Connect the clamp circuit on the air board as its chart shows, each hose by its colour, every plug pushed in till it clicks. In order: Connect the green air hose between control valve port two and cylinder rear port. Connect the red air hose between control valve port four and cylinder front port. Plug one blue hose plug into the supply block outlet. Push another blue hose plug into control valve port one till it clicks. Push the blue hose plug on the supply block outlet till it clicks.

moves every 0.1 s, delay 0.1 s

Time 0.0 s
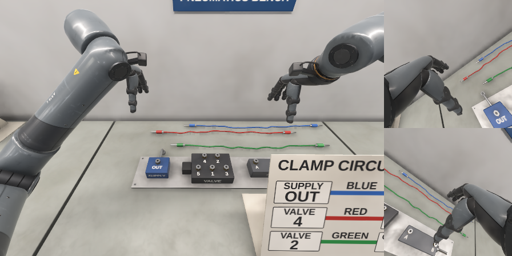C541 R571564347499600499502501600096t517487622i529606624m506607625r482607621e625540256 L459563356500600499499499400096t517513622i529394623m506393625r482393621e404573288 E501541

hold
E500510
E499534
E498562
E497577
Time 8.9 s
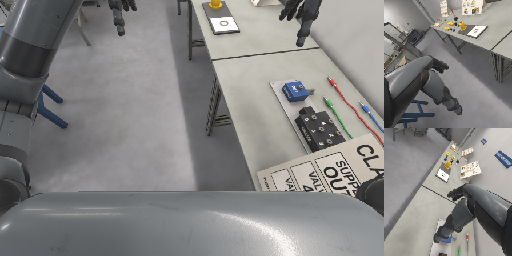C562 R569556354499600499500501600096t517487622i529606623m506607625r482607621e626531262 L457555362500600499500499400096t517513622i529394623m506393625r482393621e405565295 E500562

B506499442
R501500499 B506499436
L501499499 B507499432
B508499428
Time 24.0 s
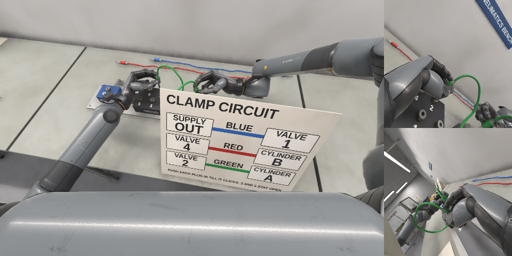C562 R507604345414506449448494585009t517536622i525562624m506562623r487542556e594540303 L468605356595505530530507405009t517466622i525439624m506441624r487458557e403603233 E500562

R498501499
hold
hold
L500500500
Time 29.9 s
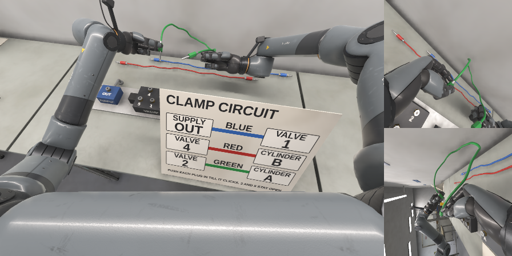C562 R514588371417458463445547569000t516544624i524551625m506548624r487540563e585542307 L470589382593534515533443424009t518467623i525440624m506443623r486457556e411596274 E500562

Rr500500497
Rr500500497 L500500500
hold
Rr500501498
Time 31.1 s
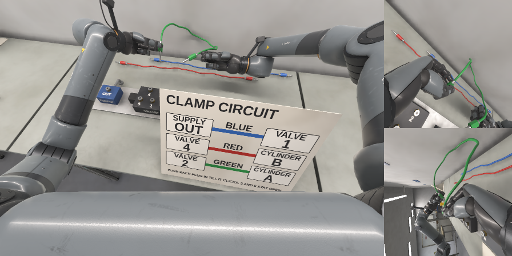C562 R514588371417458463445547569000t516544624i524551625m506548624r486542556e585542307 L470589382593534515533443424009t518467623i525439624m506442624r486457556e411596274 E500562

hold
hold
hold
hold
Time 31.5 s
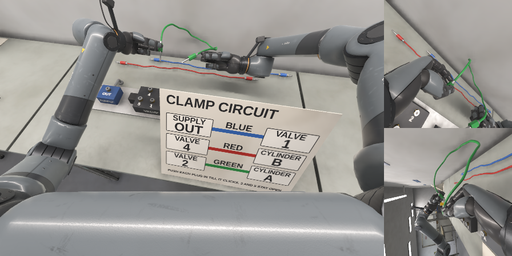C562 R514588371417458463445547569000t516544624i524551625m506548624r486543557e585542307 L470589382593534515533443424009t518467623i525439624m506442624r486457556e411596274 E500562

hold
hold
hold
hold
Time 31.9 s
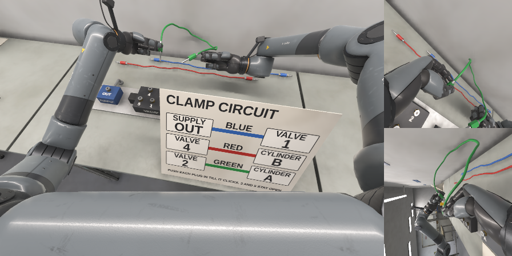C562 R514588371417458463445547569000t516544624i524551625m506548624r486543557e585542307 L470589382593534515533443424009t518467623i525439624m506442624r486457556e411596274 E500562

Lt500483494
hold
hold
hold
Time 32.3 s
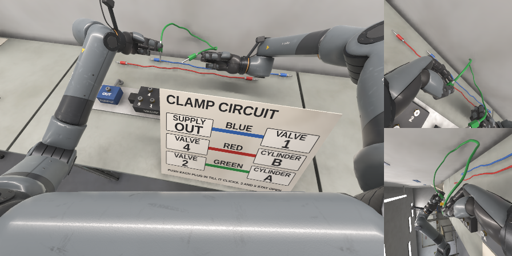C562 R514588371417458463445547569000t516544624i524551625m506548624r486543557e585542307 L470589382593534515533443424009t517467623i525440624m506442624r486457556e411596274 E500562

hold
hold
hold
hold
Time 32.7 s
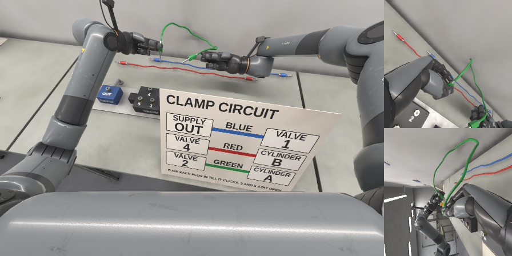C562 R514588371417458463445547569000t516544624i524551625m506548624r486543557e585542307 L470589382593534515533443424009t517467623i525440624m506442624r486457556e411596274 E500562

hold
hold
hold
hold
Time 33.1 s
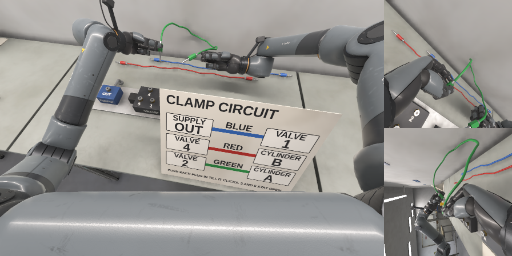C562 R514588371417458463445547569000t516544624i524551625m506548624r486543557e585542307 L470589382593534515533443424009t517467623i525440624m506442624r486457556e411596274 E500562

hold
hold
hold
hold
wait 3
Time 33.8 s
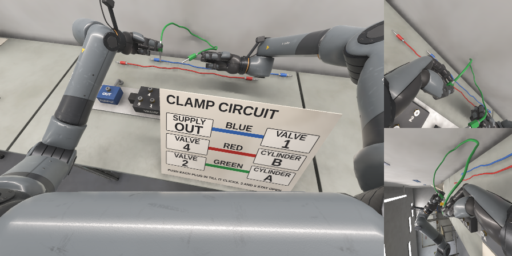C562 R514588371417458463445547569000t516544624i524551625m506548624r486543557e585542307 L470589382593534515533443424009t517467623i525440624m506442624r486457556e411596274 E500562

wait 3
L502485499504501504500
L505468499508502509500
L507455499511502514500
L509447499514502517500
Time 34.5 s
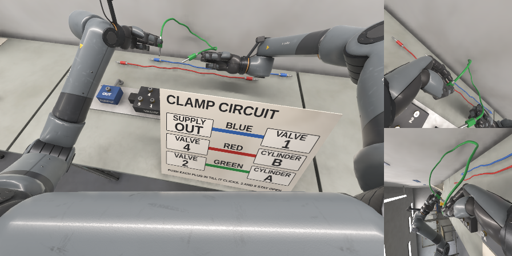C562 R514588371417458463445547569000t516544624i524551625m506548624r486543557e585542307 L471580382590541516536453420009t517467623i525440624m506442624r486457556e410592279 E500562

L509442499515503518500
L509442499515503518500t501482494i499509497
L509443498515503518500t502481493i499510497m500507497
L509444498514503518500t502482494i499509497
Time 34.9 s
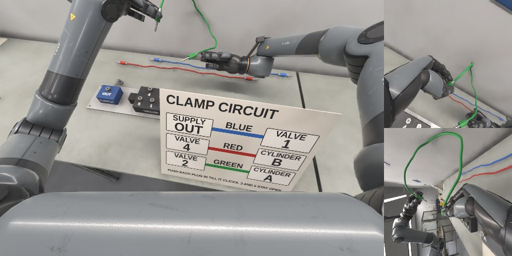C562 R514588371417458463445547569000t516544624i524551625m506548624r486543557e585542307 L475556382576560525542483411009t517466623i525439624m506442624r486457556e409579289 E500562

L510443497514503517500e499462522
L510444496514503517500m500506498
L510444494514503516500
L510445492514502515500
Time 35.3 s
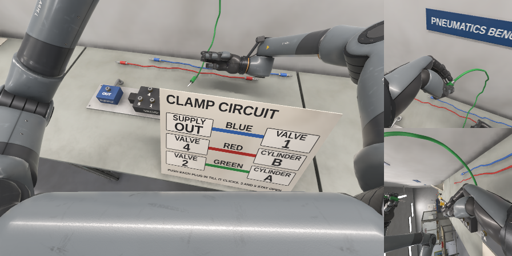C562 R514588371417458463445547569000t516544624i524551625m506548624r486543557e585541307 L478534381562571534539510409009t517466623i525439624m506442624r486457556e409566296 E500562

L510444491514502515500
Rt501499499i500500499m500503500r500499501 L511445490513502515500
Rt501498499r500498505 L511446489512502515500e507459509
Rt501499499r500498507 L511447488512502514500
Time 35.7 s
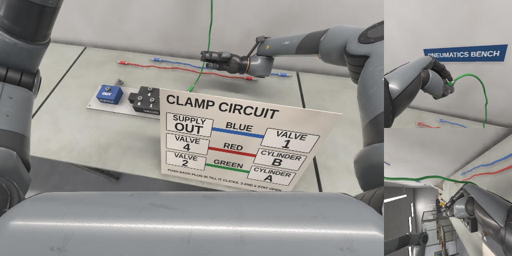C562 R514588371417458463445547569000t516542624i524552625m506550625r487542557e585541307 L483507377543576549529540413009t517466623i525439624m506441624r486457556e413545304 E500562

Rt501505498i500496499m500499499r500499506 L511446487512503513500
R501501500501500500500t504530487i499485494m500485492r500500502 L511447486511502513500t502482493i499510496m500508496r500500501
R510504504506501498500t503522491i499489496m500491495r500500501 L511448485511502513500t502486494i500506498m500509496
R519507507513502497500t502508497i500496498m500498499r500500502 L512448485511502513500t502488495
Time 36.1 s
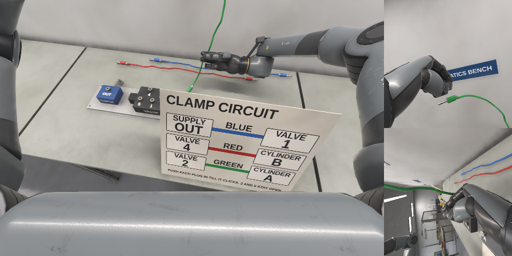C562 R514589371417458463445546570000t516543623i524552625m506549624r487541564e585542307 L486487372531574559517557420000t517455620i524445622m506447622r486457556e417533305 E500562

R495498498497499501500t501491500i501507500m500510501r500499503 L498514504497499496500t500507504i500498503m500500503r500503510
Rt501486501i501512500m500513501 Lt500506504m500500503
Rt500480501i501513500m500517502 Lt499503503i500501501
Rt500484500i501514500m500515500 Lt499499501i500505500
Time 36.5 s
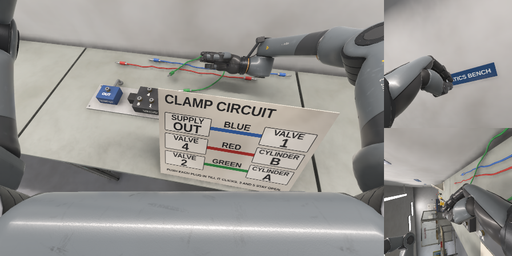C562 R514589371417459462445546570003t517538623i524558625m506556624r487540566e584542308 L487484372529574561516559421000t517459622i524443625m506448624r487460564e417532306 E500562

R502499498 L502500498t500495498i500504498m500503498
Lt502483493i499509496m500509495r500500498
Rm500502500 Lt504473487i499513494m500513492r500500497
Lt504473487i499514495m500513493r500500497
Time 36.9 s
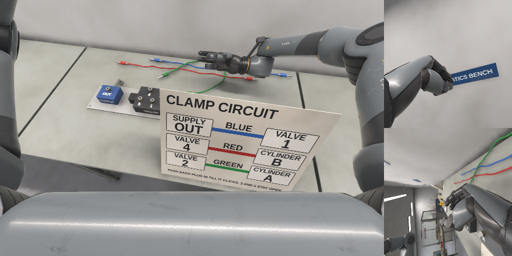C562 R514589371417459462445546570032t517522623i526571625m506571624r487540567e585542308 L487484372529574561516559421000t517457623i524447624m506450624r487460566e418532306 E500562

Lr500500497
Lt504476488i499514494r500500497
Lr500500497
Lr500500497
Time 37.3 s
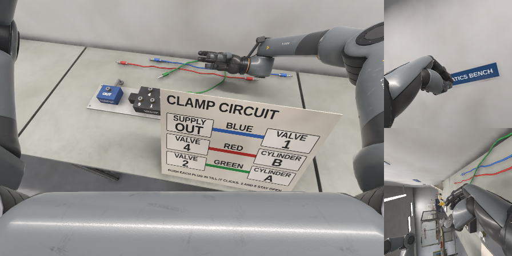C562 R514589371417459462445546570033t517522623i526572625m506572624r487540567e585542307 L487484372529574561516559421000t517455622i524447624m506452623r487460561e418532306 E500562

Lr500499497
hold
Lr500499498
Lr500499499
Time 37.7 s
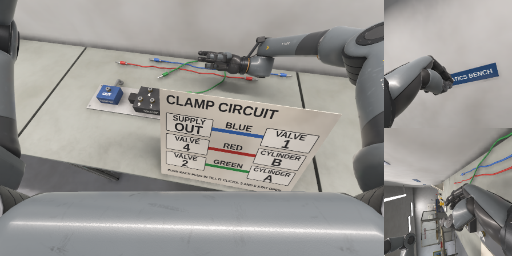C562 R514589371417459462445546570033t517522623i526572625m506572624r487540567e585542307 L487484372529574561516559421000t517455622i524447624m506452623r487459558e418532306 E500562

R501500500501500500500t500502500i500497500m500498500 L500501499r500499499
R503499499505501495500t500505500i499494500m500495500 L497508501498501502500t503482491i499510495m500507495r500500501
R504498498509501489500 L492518503496501503500t501495498i500504498m500500499r500501505
R505498498514501486500t500504500i500495500m500495500 L487528504494501504500t500509501i500495500m500491501r500502508e485511494
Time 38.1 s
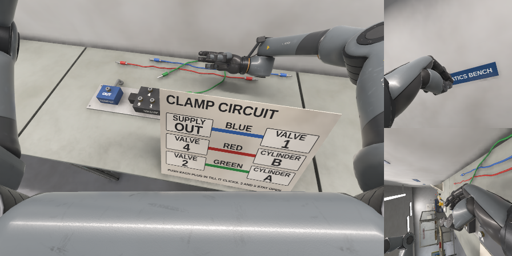C562 R515589371416463462447546572029t517524623i526569625m506569624r487540567e586541307 L486486372529575559515558420000t517455622i524447624m506451623r487458557e417532306 E500562

R506498497518502485500t500499500i500499500m500499500 L483534505493501504500t500507501i500498500m500494501r500501508
R507498496521504485500t500504499i500497499m500498499r500500499 L483537505492501505500t500511501i501493500m500490501
R507498495523505486500t499500500i500502500m500501500r500501500 L483537505492502505500t500505501i500497501m500496501
R507498495524507487500 L485537505492502505500t500507501i501493501m500493501
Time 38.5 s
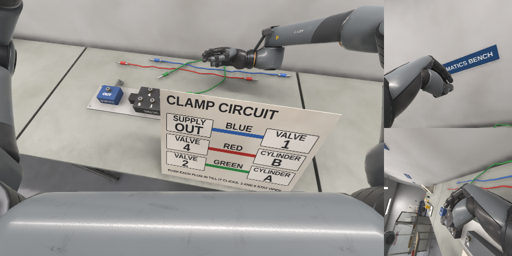C562 R518590369408497461462533586020t517528623i525564624m506565624r487540566e592528303 L479503374524583550509549413006t517464623i525442624m506442624r487460566e410541302 E500562

R506500495524509487500t500497501i500504501m500503501r500500501 L484537506492501505500t500503500i500498500m500498500
R504501495524510485500i500502500 L484538506492501506500t500506500i500495500m500495500
R502503495523511483500i500502500m500502500 L485538505493502506500t500501500i500499500m500499500
R500506495520511480500t500499500 L486538505493502505500t500505500i500495500m500495500
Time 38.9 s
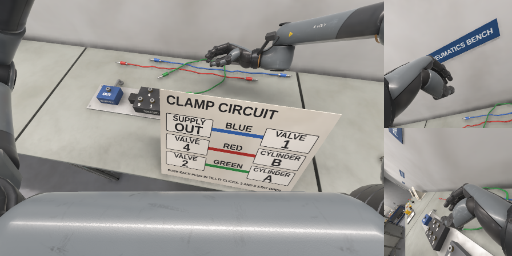C562 R520591368407529479480506598026t517525624i525568625m506568625r487540567e601521295 L472520376518590539503539408017t517470624i525437625m506437625r487460567e404548298 E500562

R498508496517510476500t500499500m500501500 L487539505492501504500t500501500i500498500m500498500
R496510498514509472500i500501500 L488540506492501505500t500504500i500496500m500496500e492511492
R495513499510507469500 L490540506493501505500t500502500i500499500m500499500e492509492
R494515499507505466500 L492541506494501504500t500504500i500497500m500497500
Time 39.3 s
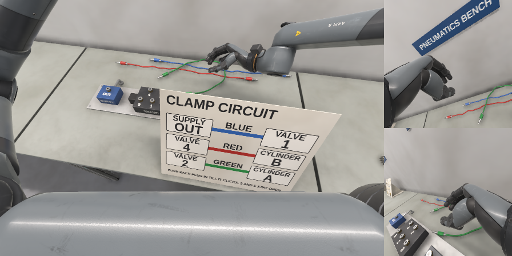C562 R520596368420560501493489599028t517525624i526569625m506569625r487540567e606520290 L466535378513595530499530405022t516472624i525434625m506434625r487460567e402552296 E500562

R493517499505502465500 L493541505494501504500
R493519499503497467500e460473519 L494541505494501504500
R493520499502493469500e452474520 L496541505494501504500
R494520501502490473500e451479518 L498542505494501504500
